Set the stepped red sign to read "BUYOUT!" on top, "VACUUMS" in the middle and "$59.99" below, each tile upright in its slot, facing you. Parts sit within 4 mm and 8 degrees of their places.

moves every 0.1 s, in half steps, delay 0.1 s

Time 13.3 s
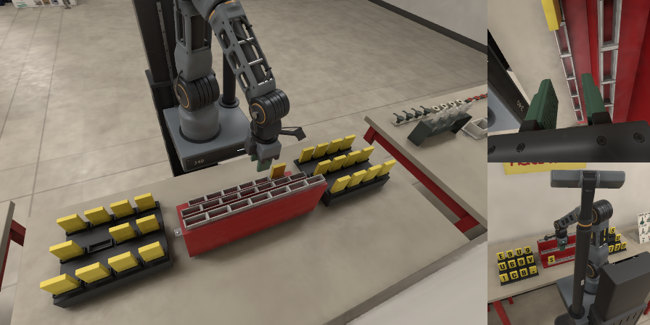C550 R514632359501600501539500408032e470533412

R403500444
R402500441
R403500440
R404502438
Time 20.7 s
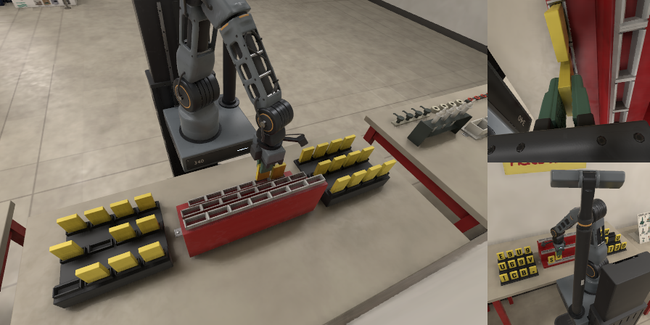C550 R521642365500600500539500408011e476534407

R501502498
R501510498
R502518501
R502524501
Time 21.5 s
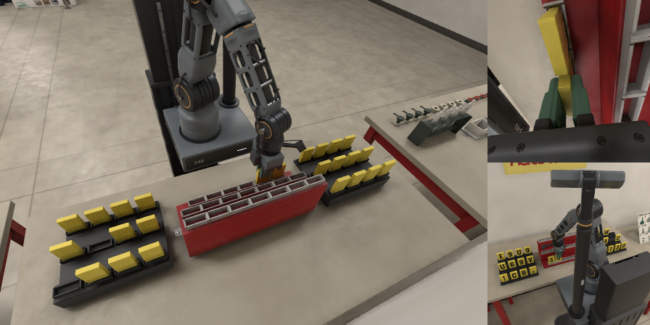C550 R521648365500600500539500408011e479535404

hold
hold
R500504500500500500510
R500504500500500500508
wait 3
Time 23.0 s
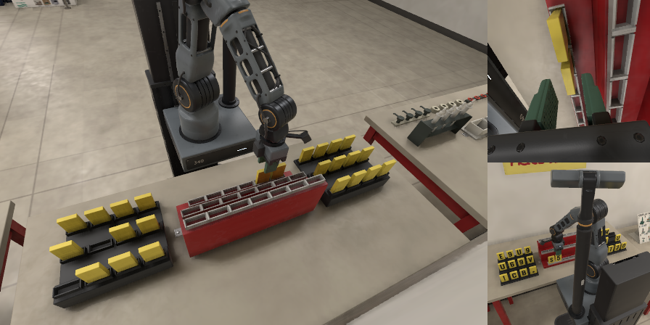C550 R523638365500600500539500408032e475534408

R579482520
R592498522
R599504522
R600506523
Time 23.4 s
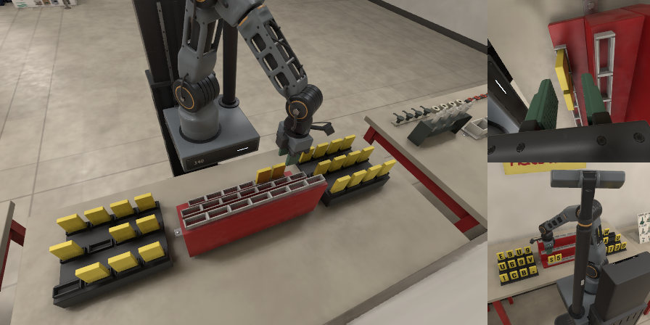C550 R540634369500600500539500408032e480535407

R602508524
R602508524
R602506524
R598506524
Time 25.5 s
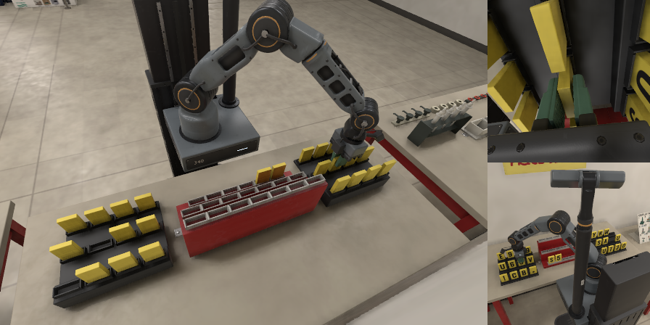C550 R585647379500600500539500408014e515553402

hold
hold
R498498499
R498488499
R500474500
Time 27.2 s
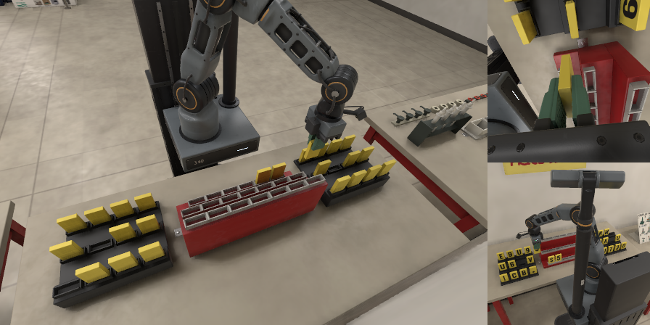C550 R554622371500600500539500408011e487537407

R398500471
R398502471
R395502472
R395502472
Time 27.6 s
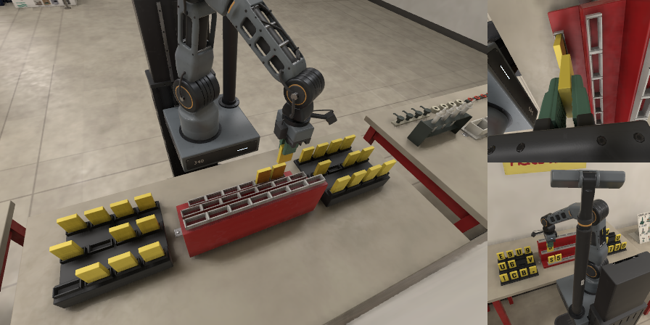C550 R532622365501600500539500408011e474533411

R403506475
R415514475
R435530480
R456546488
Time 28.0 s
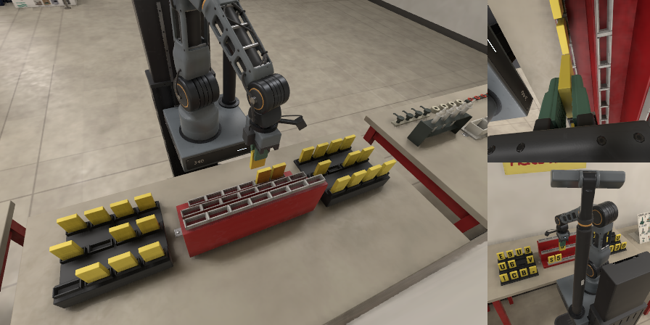C550 R513624360501600501539500408011e466532417

R478562494
R493568496
R499560497
R498546499
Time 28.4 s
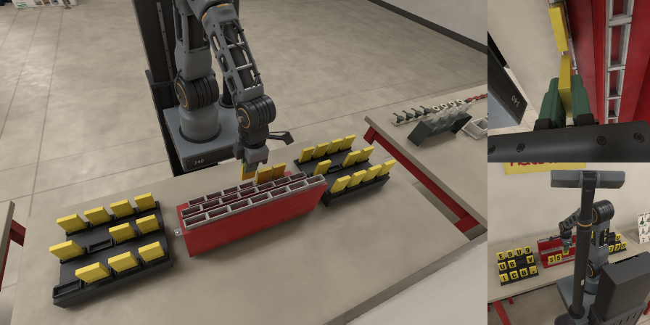C550 R509637359500600501539501408011e469533412

R500526500
hold
hold
hold
R500510500
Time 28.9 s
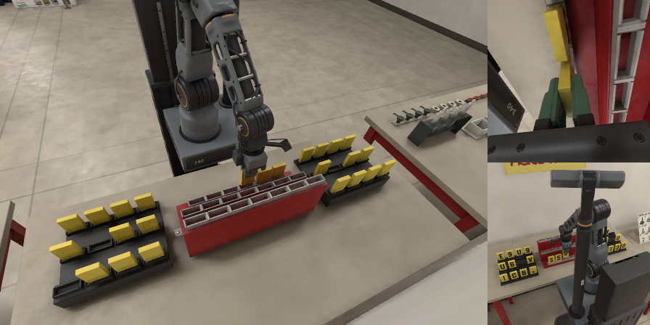C550 R509642359500600500539500408011e472533408

R502520501
R502526501
R500524500
R500522500
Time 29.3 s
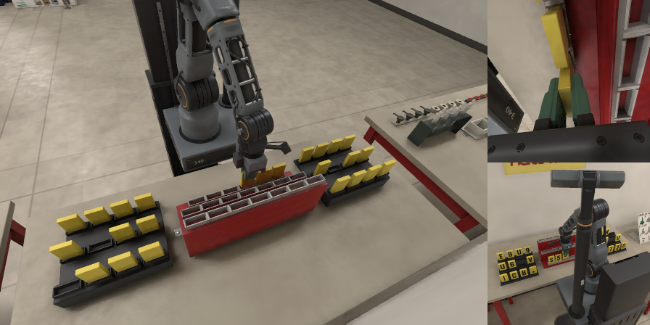C550 R509645359500600500539500408011e474534406

R500518500
R500512500
hold
hold
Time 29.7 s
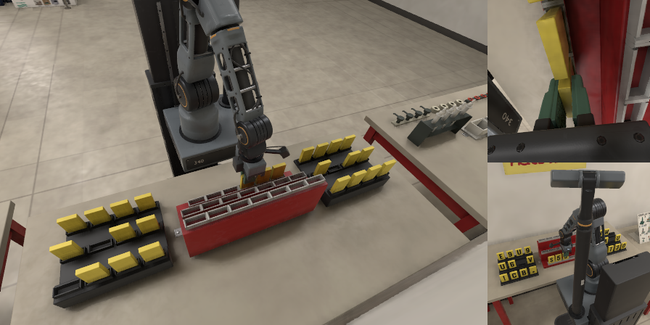C550 R509649359500600500539500408011e476535403

R500502500500500500510
R500502500500500500508
hold
hold
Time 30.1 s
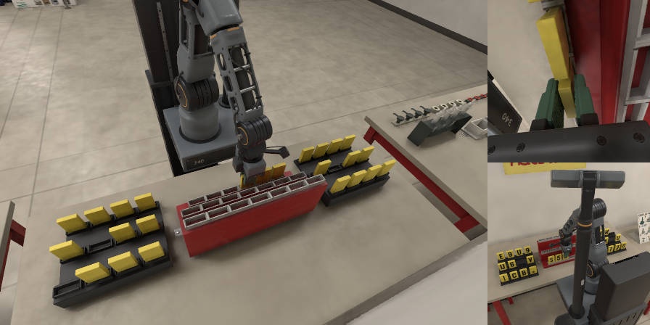C550 R509649359500600500539500408019e476535403

R500496500500500500513
R500488500
R500476500
R502458501
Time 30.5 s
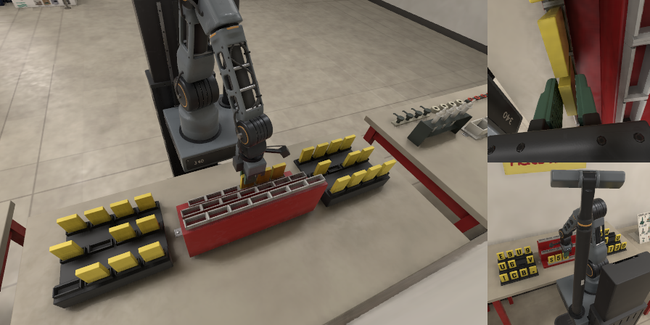C550 R509648359500600500539500408021e475534404

R507444504
R522444513
R538454525
R557476537
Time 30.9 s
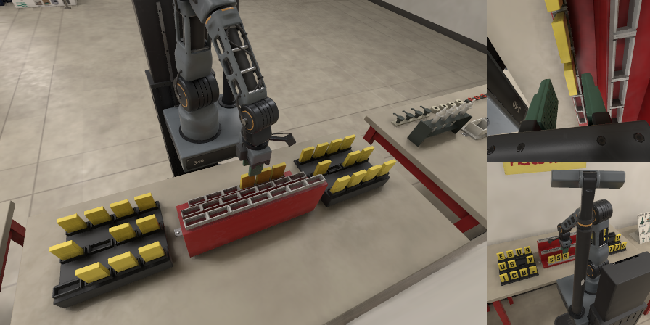C550 R512637361500600500539500408032e471533411

R573494546500500500500
R581508551
R585514553
R585516553
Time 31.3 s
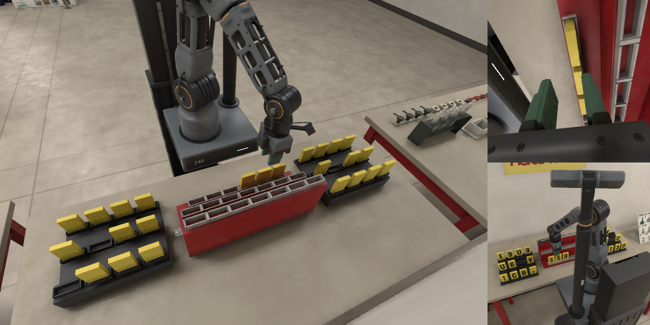C550 R527636371499600500539500408032e473533411

R586516554
R585516556
R584516555
R581516551
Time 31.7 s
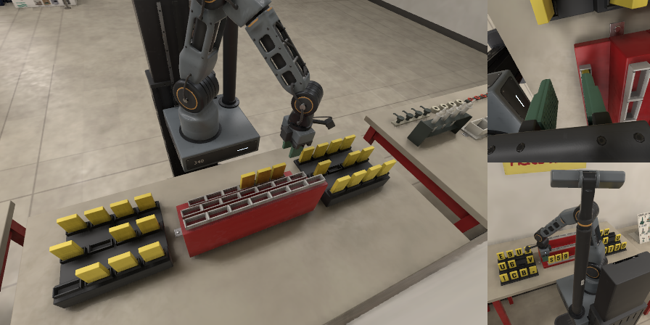C550 R545639382499600499539500408032e483535409

R576516548
R564516541
R547512531
R526508515
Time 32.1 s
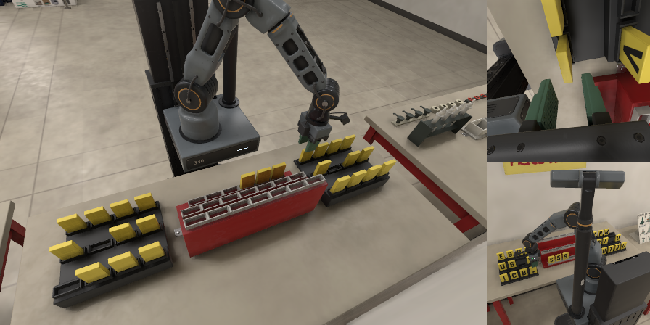C550 R560642392499600499539500408032e495539409

hold
R500502500
R500500500
R500504500
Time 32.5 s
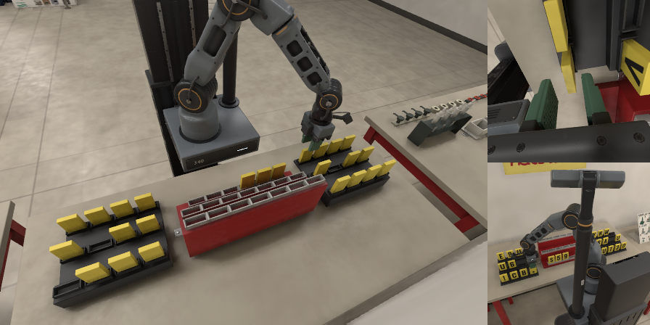C550 R562643393500600500539500408032e497540410

R499520497
R498538496500500500482
R499544497
R500538500
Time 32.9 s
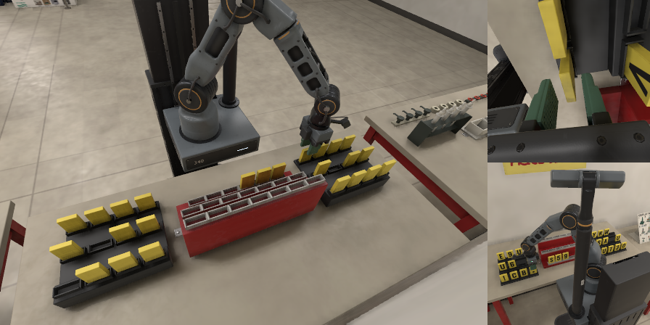C550 R561648393500600500539500408032e500541409

R500522500
hold
hold
R500500500501500498486
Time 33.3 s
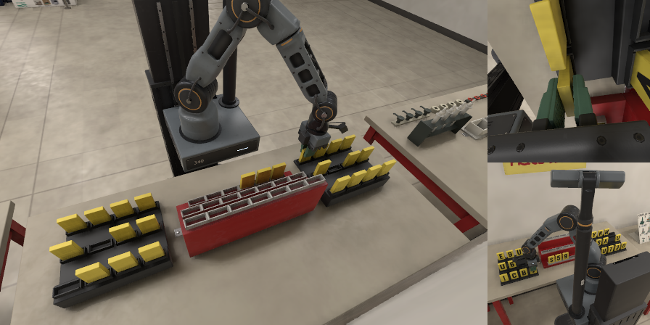C550 R561652393500600500539500408014e503543408

hold
R500500500500500500500
hold
R500498500
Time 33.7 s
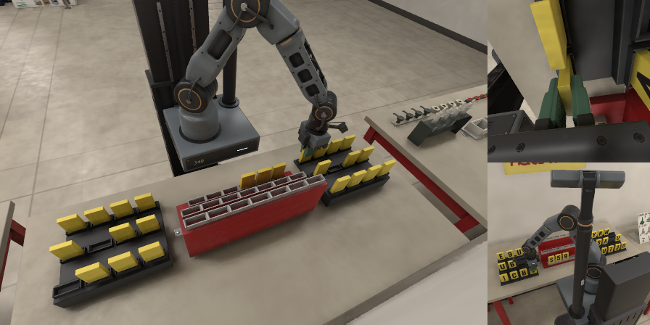C550 R561652393500600500539500408011e502543408

R500488500
R500474500
R497454498
R491436495
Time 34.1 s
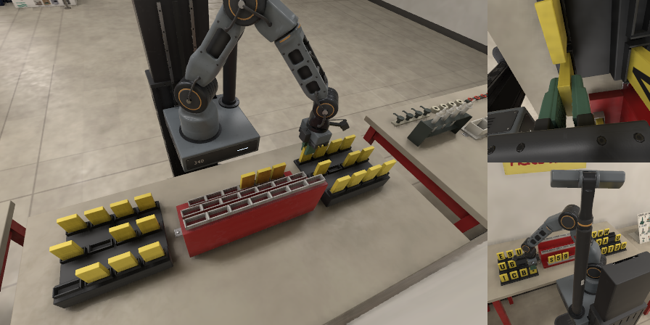C550 R561648393500600500539500408011e501542408

R478428487
R462430477
R440444464
R425458455
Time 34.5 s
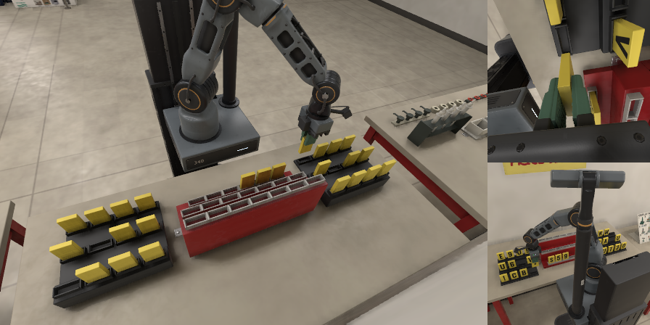C550 R556634389501600500539500408011e490537410

R414470449
R411476446
R406482446
R406486446
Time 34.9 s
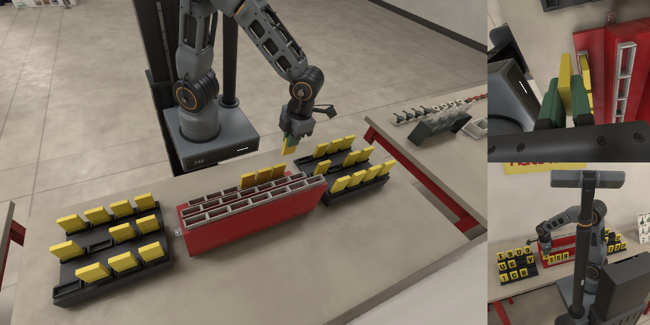C550 R538627378501600500539500408011e475533413

R407490444
R407492444
R404492442
R407492444
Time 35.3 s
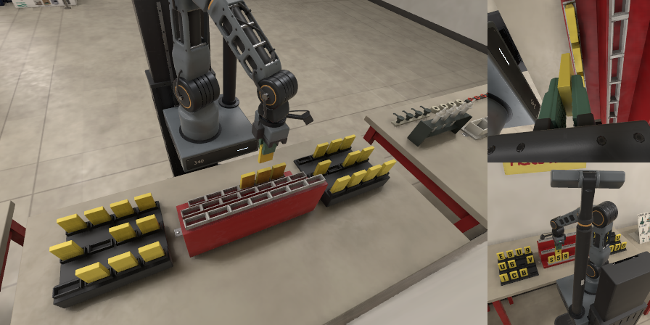C550 R518625367501600501539500408011e466532417

R411496446498500503500
R418504451
R437522462
R455542473
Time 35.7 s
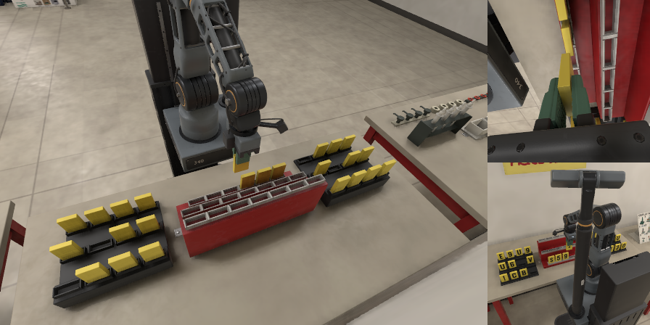C550 R500625356501600500539500408011e463532420

R477558484
R491566492
R498562499
R500548500
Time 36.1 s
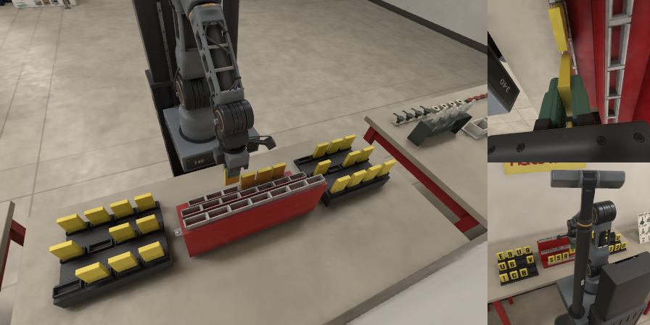C550 R496637354500600500539500408011e467532413

R500528500
hold
hold
hold
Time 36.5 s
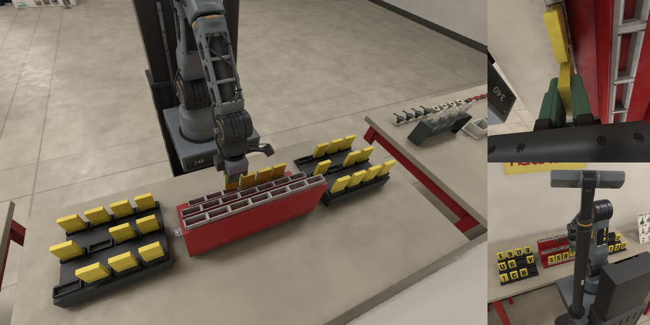C550 R496642354500600500539500408011e469533408

R498510499
R498520499
R498526499
R500524500
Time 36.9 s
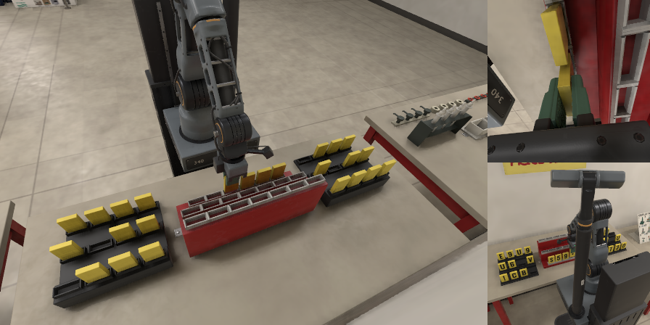C550 R496645353500600500539500408011e470533407

R500522500
R500518500
R500510500
R500504500
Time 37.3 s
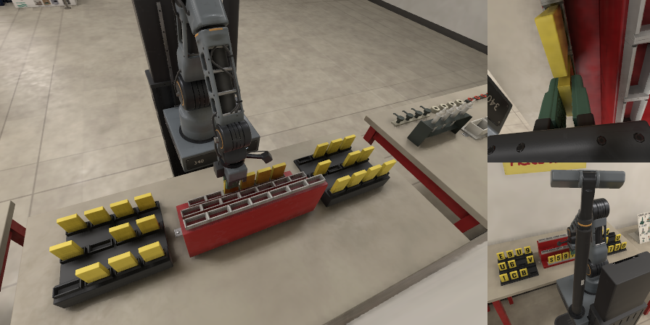C550 R496649354500600500539500408011e472534403

hold
hold
R500504500500500500510
R500504500500500500508
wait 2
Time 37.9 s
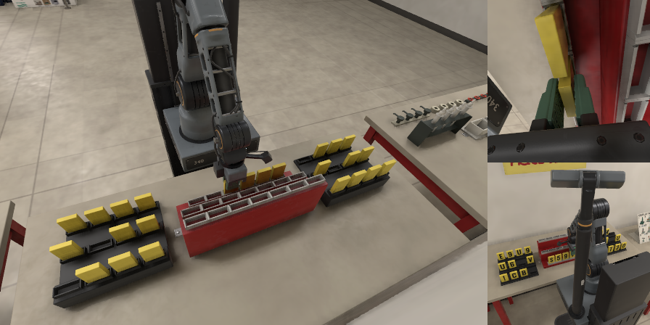C550 R496649354500600500539500408021e472534403

R500492500500500500511
R500482500
R502464501
R506446501
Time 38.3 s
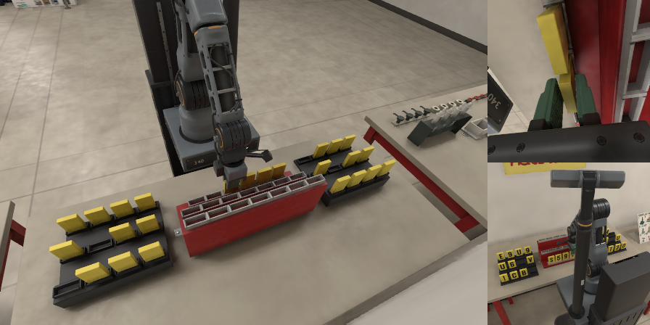C550 R496647354500600500539500408019e471534404

R519440507
R537444513
R561458518
R582478523
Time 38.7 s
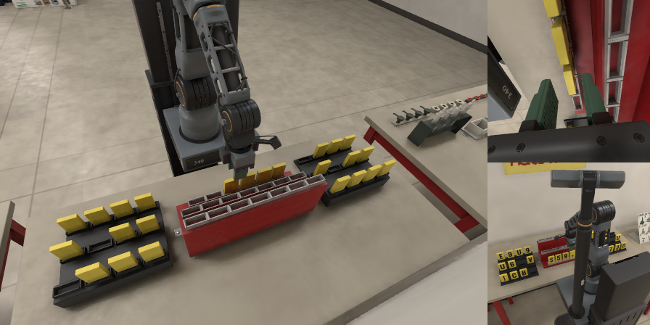C550 R501635355500600500539500408032e468533412

R596490527
R601496526
R602500524
R604500521
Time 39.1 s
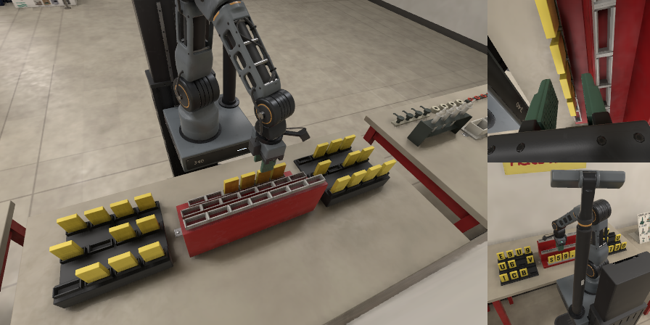C550 R521633361499600500539500408032e472533410

R605500519
R608500518
R607500515
R607498513
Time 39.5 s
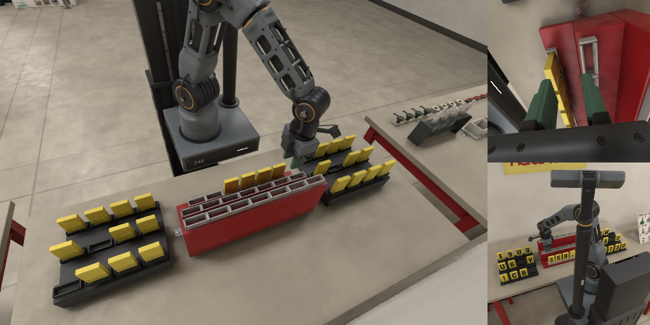C550 R544632365499600500539500408032e483536405

R606498510
R605500507
R607500504
R608500502
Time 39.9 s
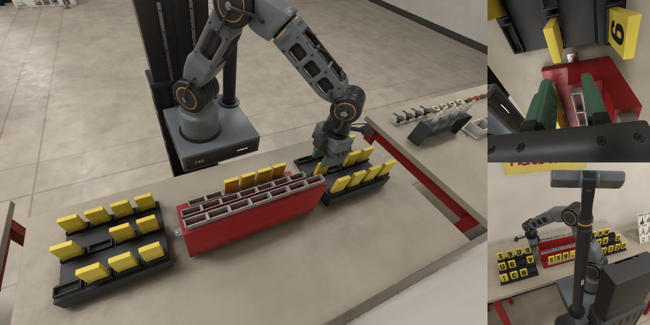C550 R566632367499600500539500408032e497541401

R607500501
R608502499
R603502496
R599504494
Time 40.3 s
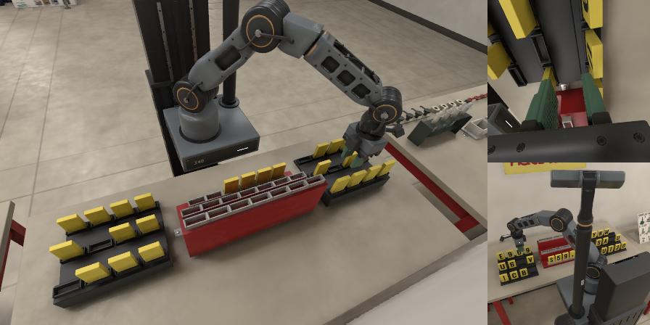C550 R588632367499600500539500408032e513552398

R587504494
R573506495
R547504496
R520504498
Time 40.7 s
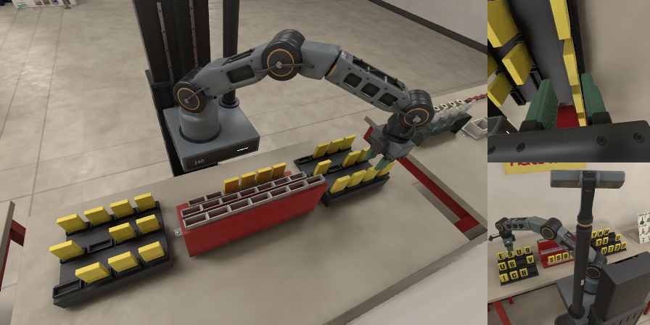C550 R605632366499600500539500408032e526568395

hold
hold
R501500498
hold
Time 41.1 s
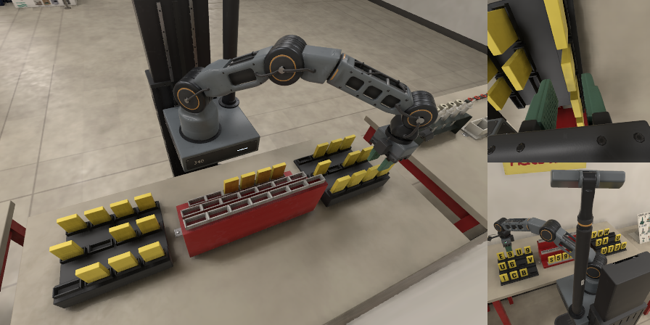C550 R607633366499600500539500408032e528571395

hold
R501520498
R503540499500500500482
R503550499
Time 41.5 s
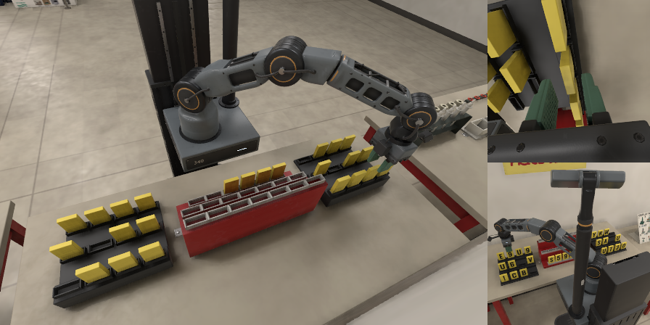C550 R607635366500600500539500408032e528571395

R502540501
R500522500
R500508500
hold
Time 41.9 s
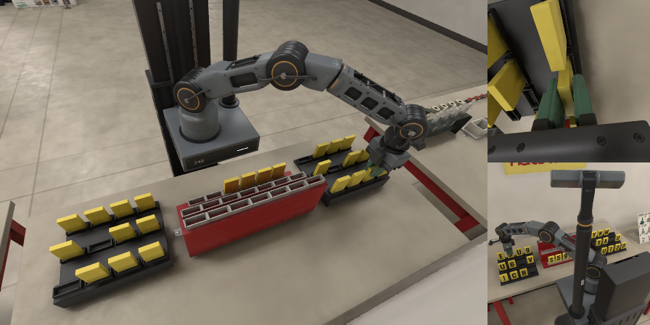C550 R607642366500600500539500408014e530574394

R498500499501500498486
hold
R500500500500500500500
hold
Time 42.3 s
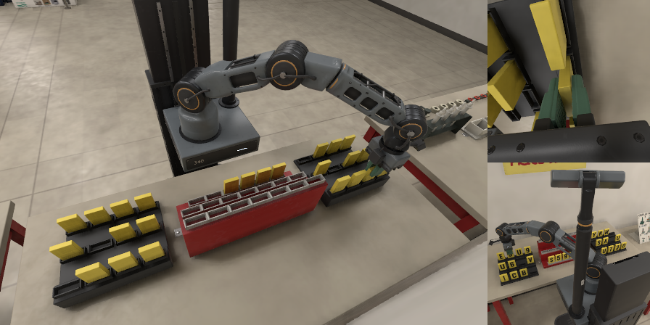C550 R607642366500600500539500408011e529573394

R500498500
R500488500
R500472500
R500446500
